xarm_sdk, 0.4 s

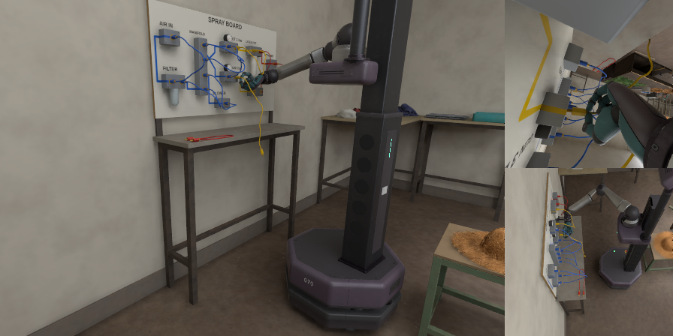R 596 143 1053, 12 90 42, -29 44 -85, 0, tips 16 35 107, 20 52 108, 7 44 66, -10 42 58, -22 41 53. Base. Camera -649 1198 996, 71 -66 -25, -68 -74 2
arm.set_servo_cartesian([596.3, 143.5, 1052.7, -63.6, 17.9, 1.3])
arm.set_gripper_position(0)
arm.move_thumb(15.7, 35.3, 106.8)
arm.move_index(20.2, 51.8, 108.1)
arm.move_middle(6.8, 44.1, 65.8)
arm.move_ring(-9.8, 42.0, 58.2)
arm.move_little(-21.6, 41.1, 52.9)
base.move(0.0, 0.0, 0.0)

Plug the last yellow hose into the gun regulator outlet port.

arm.set_servo_cartesian([601.8, 142.8, 1055.4, -63.6, 17.9, 1.2])
arm.move_thumb(17.4, 40.9, 104.5)
arm.move_index(20.5, 46.8, 105.0)
arm.move_middle(6.8, 44.1, 66.5)
arm.move_ring(-9.9, 42.0, 59.2)
arm.move_little(-21.2, 40.9, 53.2)
base.move(0.1, 0.0, 0.0)
